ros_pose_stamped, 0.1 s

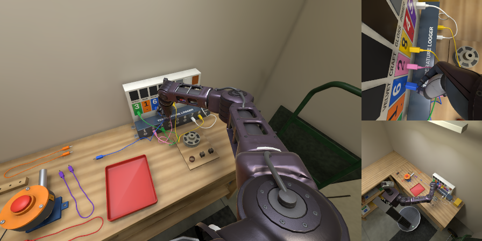R 632 -281 131, 69 39 -61, -30 -61 -73, 0, tips 10 34 104, 14 46 106, 6 37 53, -8 36 47, -18 35 43. Base. Head -37 46. Camera 115 -24 638, 56 -43 -71, -60 -80 1
pose: {position: {x: 0.6319, y: -0.2808, z: 0.1314}, orientation: {x: -0.848, y: 0.292, z: -0.295, w: 0.329}}
gripper: {position: 0.0000}
thumb: {thumb_x: 0.0096, thumb_y: 0.0339, thumb_z: 0.1035}
index: {index_x: 0.0135, index_y: 0.0461, index_z: 0.1055}
middle: {middle_x: 0.0056, middle_y: 0.0375, middle_z: 0.0530}
ring: {ring_x: -0.0082, ring_y: 0.0360, ring_z: 0.0468}
little: {little_x: -0.0185, little_y: 0.0352, little_z: 0.0426}
base: {forward: 0.0000, left: 0.0000, turn_left: 0.000}
head: {pan: -0.644, tilt: 0.803}

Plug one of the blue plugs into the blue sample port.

pose: {position: {x: 0.6304, y: -0.2797, z: 0.1318}, orientation: {x: -0.847, y: 0.291, z: -0.296, w: 0.331}}
thumb: {thumb_x: 0.0136, thumb_y: 0.0439, thumb_z: 0.0995}
index: {index_x: 0.0155, index_y: 0.0331, index_z: 0.1005}
middle: {middle_x: 0.0056, middle_y: 0.0375, middle_z: 0.0550}
ring: {ring_x: -0.0082, ring_y: 0.0350, ring_z: 0.0478}
little: {little_x: -0.0180, little_y: 0.0344, little_z: 0.0433}
